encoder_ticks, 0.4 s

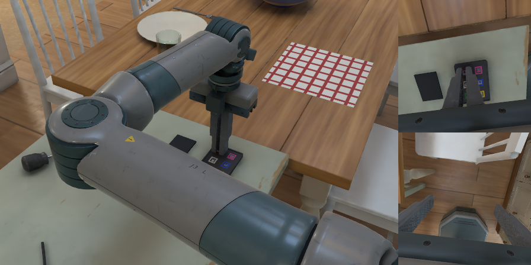R joints 94 -5 -62 58 78 -115 61, 673 80 199, 0 0 -100, 0 -100 0, 128. L joints 94 88 -93 101 90 -91 12, 456 628 21, 0 0 -100, -1 -100 0, 7. Torso joints 539. Camera -208 339 666, 68 35 -64, 47 -88 2
3122,1994,1340,2706,2940,735,2742,128,3123,3050,988,3193,3075,1011,2183,7,539

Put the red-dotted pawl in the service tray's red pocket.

3122,1994,1340,2705,2940,735,2742,128,3118,3051,986,3195,3072,1017,2182,0,539
